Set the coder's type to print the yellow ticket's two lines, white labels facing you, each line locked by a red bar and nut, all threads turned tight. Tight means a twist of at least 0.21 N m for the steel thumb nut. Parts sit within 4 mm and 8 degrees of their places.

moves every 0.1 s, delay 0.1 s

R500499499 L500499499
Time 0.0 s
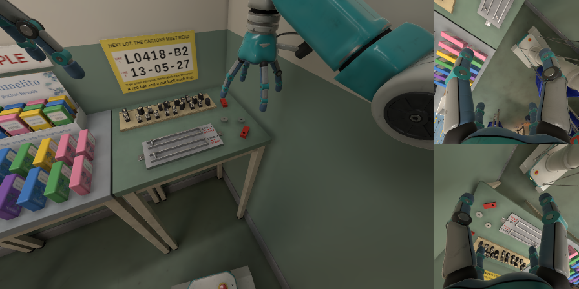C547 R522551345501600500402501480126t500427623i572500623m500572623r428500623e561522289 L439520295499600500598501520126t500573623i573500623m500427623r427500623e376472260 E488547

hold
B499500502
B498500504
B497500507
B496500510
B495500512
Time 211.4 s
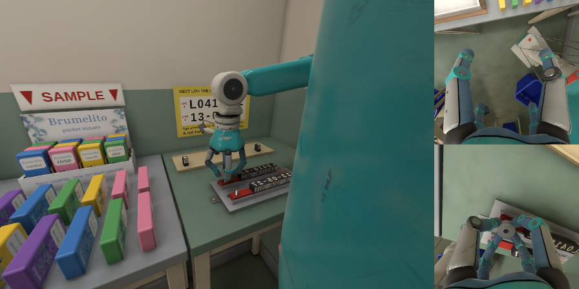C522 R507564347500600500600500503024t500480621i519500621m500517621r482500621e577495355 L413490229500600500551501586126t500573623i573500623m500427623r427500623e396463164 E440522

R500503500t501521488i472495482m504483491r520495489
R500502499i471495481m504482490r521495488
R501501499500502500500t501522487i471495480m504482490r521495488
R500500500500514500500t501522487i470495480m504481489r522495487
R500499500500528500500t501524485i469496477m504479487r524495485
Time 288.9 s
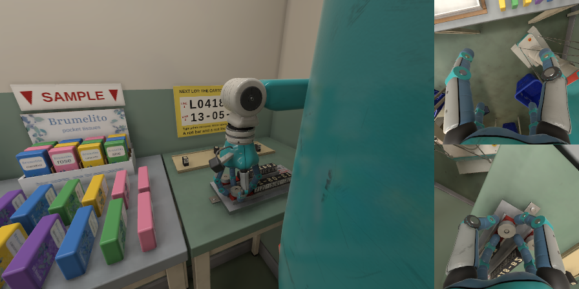C522 R513567333500600500481500598039t500474623i526500623m500526623r474500623e583508349 L413490229500600500551501586126t500573623i573500623m500427623r427500623e396463164 E440522

R501499499500500500500
Rt500503500i495500499m500496500r504500500
R501499500500503500500t500504500i494500499
R500498500500507500500t500504500i495500500m500496500r505500500
R500498500500518500500t500504500i496500500m500496500r505500500
R501499500500528500500t500504500i497500500m500496500r505500500
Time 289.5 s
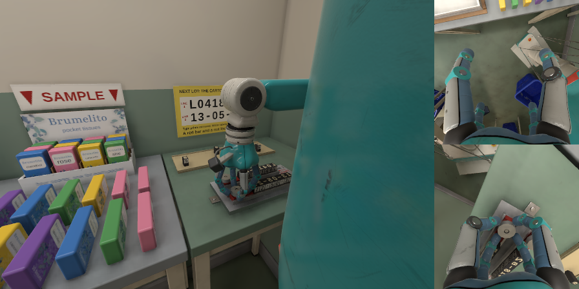C522 R513566333500600500489500599031t500478623i521500623m500523623r478500623e583509349 L413490229500600500551501586126t500573623i573500623m500427623r427500623e396463164 E440522

R501499500500530500500t500502499i495500498m500496498r504500498
R501499499500527500500t500512494i481500491m500481491r518500491
R500499500500517500500t500520488i471500481m500472482r528500482
Rt500520488i470500480m500472482r528500481
Rt500521488i469500479m500471481r530500480
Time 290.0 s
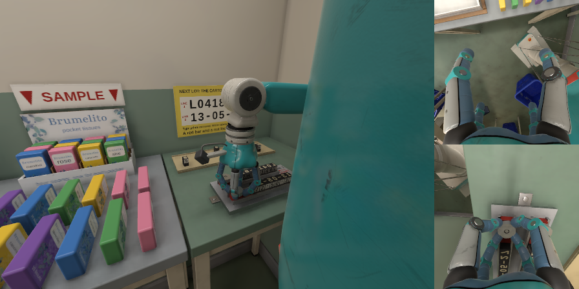C522 R513567333500600500531500595022t500482622i518500622m500518621r482500622e584513346 L413490229500600500551501586126t500573623i573500623m500427623r427500623e396463164 E440522

hold
Rt500521487i469500478m500471480
Rr530500480
hold
R500497500
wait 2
Rt500511495i483500491m500484492r516500492
R500497500500497500500t500499500i499500500m500499500r501500500
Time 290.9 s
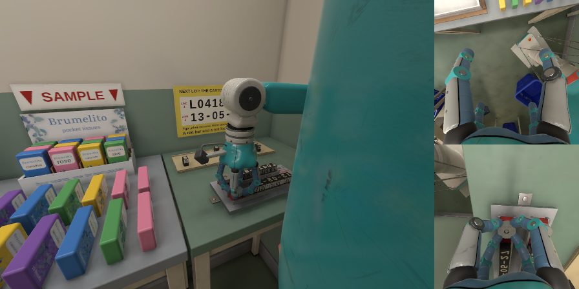C522 R513567333500600500530500595022t500482621i518500622m500518621r482500622e584513347 L413490229500600500551501586126t500573623i573500623m500427623r427500623e396463164 E440522

R500497500500486500500t500499500i501500500m500501500r499500500
R500498500500474500500t500498500i502500500m500502500r498500500
R501498500500470500500t500497499i503500499m500503499r497500499
R501499500500472500500i503500500m500503500
R501499499500483500500
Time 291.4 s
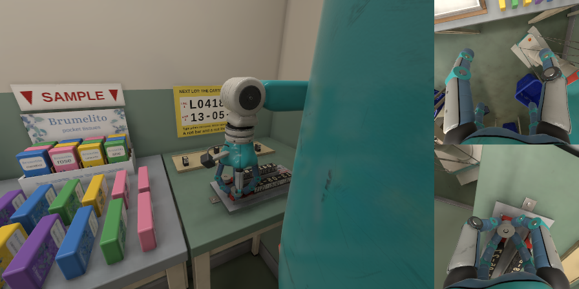C522 R513566333500600500493500600029t500478622i521500622m500521622r479500622e583508349 L413490229500600500551501586126t500573623i573500623m500427623r427500623e396463164 E440522

Rt500499500i503500500m500502500r498500500
Rt500498501i503500501m500503501r497500501
Rt500497502i503500501m500503501r497500501
Rm500503501r497500501
Rt500498501i502500500
R500500500
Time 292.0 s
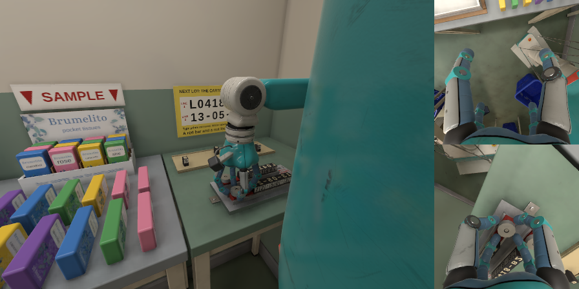C522 R513566333500600500484500599038t500474623i525500623m500525623r474500623e583508349 L413490229500600500551501586126t500573623i573500623m500427623r427500623e396463164 E440522

hold
hold
R501499499
hold
hold
R501499500500503500500t500505500i496500500m500496500r504500500
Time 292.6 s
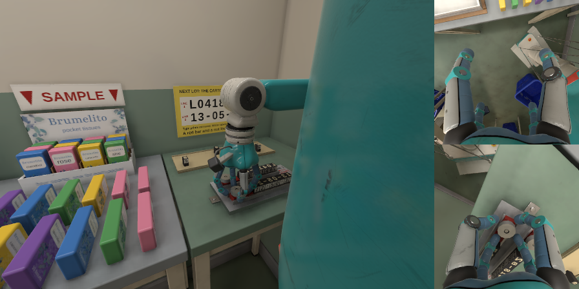C522 R513566333500600500484500599038t500474623i526500623m500526623r474500623e583508349 L413490229500600500551501586126t500573623i573500623m500427623r427500623e396463164 E440522

R501499500500507500500
R500499500500517500500t500505500i496500500m500496500r504500500
R500498500500529500500t500504500i496500500m500496500r504500500
R501499499500541500500t500503500i496500500m500496500r504500500
R501499499500547500500t500504498i495500498m500495498r505500498
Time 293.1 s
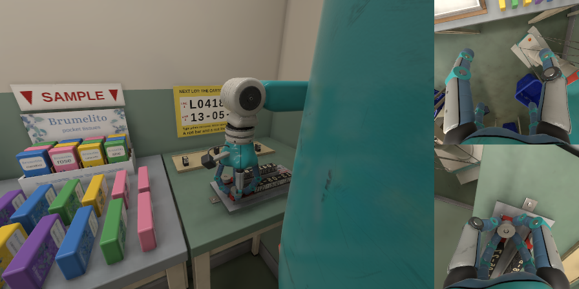C522 R513566333500600500517500598028t500480623i521500623m500521623r479500623e584513347 L413490229500600500551501586126t500573623i573500623m500427623r427500623e396463164 E440522

R500499500500543500500t500511495i485500493m500485493r515500493
R501499500500535500500t500516492i479500488m500478488r520500489
R501499500501520500500t500512494i483500492m500483491r516500492
Rt500513493i483500491m500483491r517500491
R500498500500501500500t500515492i480500490m500481490r518500490
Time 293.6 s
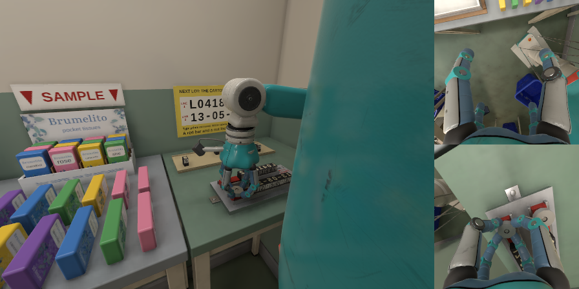C522 R513567333500600500570500572023t500482623i519500622m500518622r482500622e584519343 L413490229500600500551501586126t500573623i573500623m500427623r427500623e396463164 E440522

Rt500516491i478500488m500478488r521500488
Rt500518490i476500486m500477486r522500487
hold
Rt500517490
Ri477500487
R500497500
hold
Rt500518490i476500486m500476485r523500486
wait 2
R501497500500510500500
R501497500500519500500
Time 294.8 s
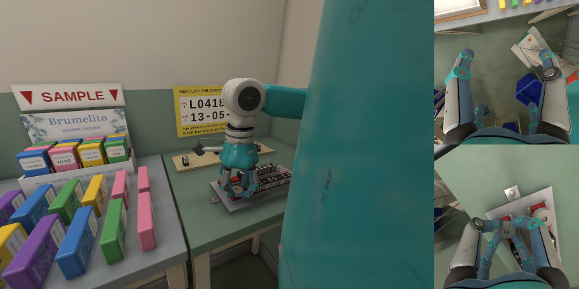C522 R513567333500600500571500571022t500482622i518500622m500518622r482500621e584519343 L413490229500600500551501586126t500573623i573500623m500427623r427500623e396463164 E440522

R501497500500521500500
R501497500500518500500
R501498500501511500500
hold
R501498500500502500500
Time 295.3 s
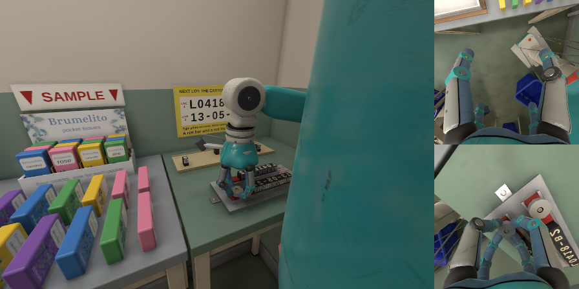C522 R513566333500600501587500549022t500482622i518500622m500518621r482500621e584522341 L413490229500600500551501586126t500573623i573500623m500427623r427500623e396463164 E440522

hold
Rt500513493i482500491m500482490r518500491
Rt500505498i494500497m500493497r506500497
Rt500499500i501500500m500501500r499500500
Rt500498500i502500500m500502500r498500500
Rt500497500i503500500m500503500r497500500
Ri503500500m500503500r497500500
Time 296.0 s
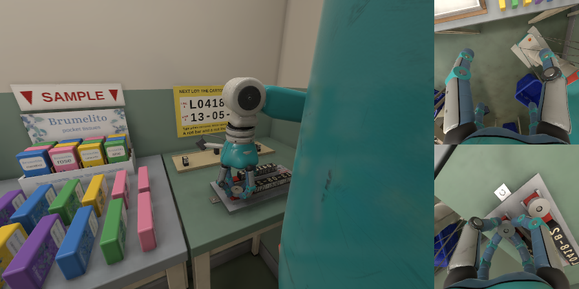C522 R513566333500600500588500548028t500479623i520500622m500520622r479500622e584522341 L413490229500600500551501586126t500573623i573500623m500427623r427500623e396463164 E440522

Rt500498500
Rt500498500i502500500m500502500
Rt500498500i502500501m500503501r498500501
Rt500498500i502500501m500503501r498500501
R500497500t500498500i502500501r498500501
R500492500i502500500r498500500
R500486501
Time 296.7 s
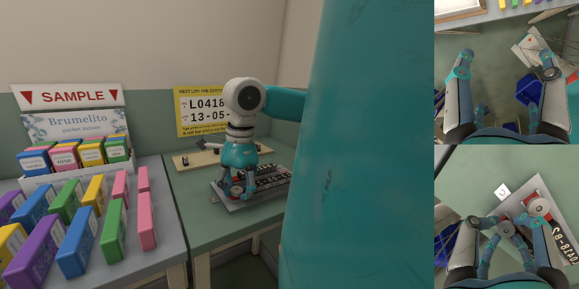C522 R513566333500600500588500548036t500475623i524500623m500525623r476500623e584522341 L413490229500600500551501586126t500573623i573500623m500427623r427500623e396463164 E440522

R500482506500498500500i501500500m500501500r499500500
R499477514500495500500
R498462528500491500500e499458522
R497446541500487500500e500434528
R496443546500485500500e499431522
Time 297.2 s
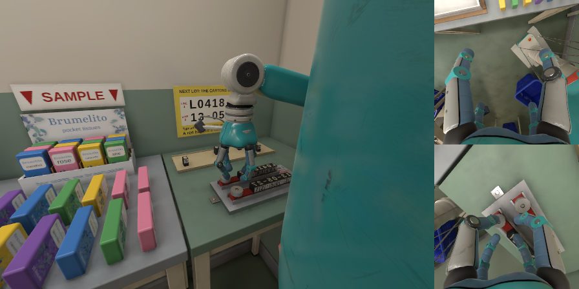C522 R512551343500600501583500556037t500475623i525500623m500525623r475500623e583504350 L413490229499600500551501586126t500573623i573500623m500427623r427500623e396463164 E440522

R496450544500486500500e497447513
R497464533500490500500e496469507
R499478520500494500500
R500489510500497500500
hold
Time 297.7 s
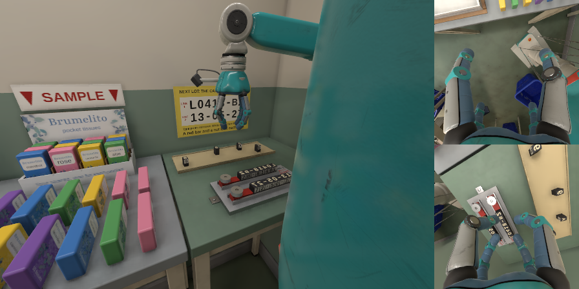C522 R511526359500600500570500571038t500475623i525500623m500525623r475500623e582483353 L414485228500600500551501586126t500573623i573500623m500427623r427500623e397458163 E440522

hold
hold
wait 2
R501500499
hold
hold
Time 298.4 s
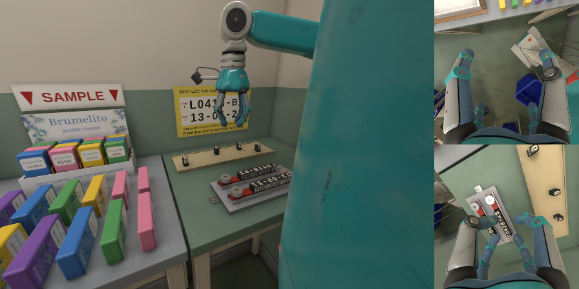C522 R511526359500600500570500571038t500475623i525500623m500525623r475500623e583483353 L414485228500600500551501586126t500573623i573500623m500427623r427500623e397458163 E440522

hold
hold
hold
hold
hold
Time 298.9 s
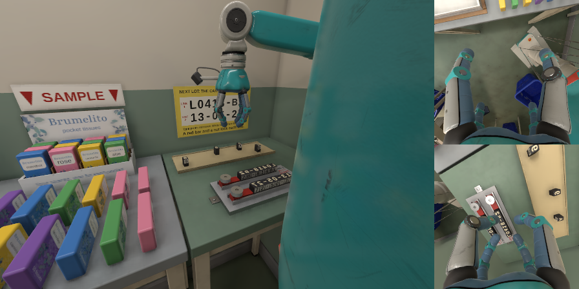C522 R511526359500600500570500571038t500475623i525500623m500525623r475500623e583483353 L414485228500600500551501586126t500573623i573500623m500427623r427500623e397458163 E440522

hold
hold
hold
hold
hold
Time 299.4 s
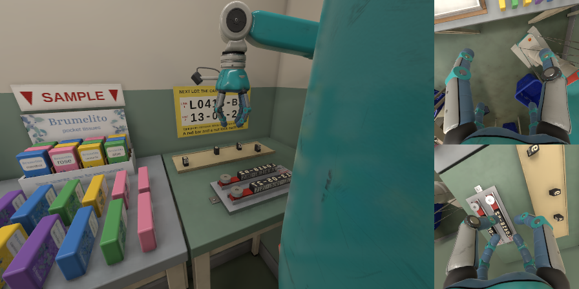C522 R511526359500600500570500571038t500475623i525500623m500525623r475500623e583483353 L414485228500600500551501586126t500573623i573500623m500427623r427500623e397458163 E440522

done
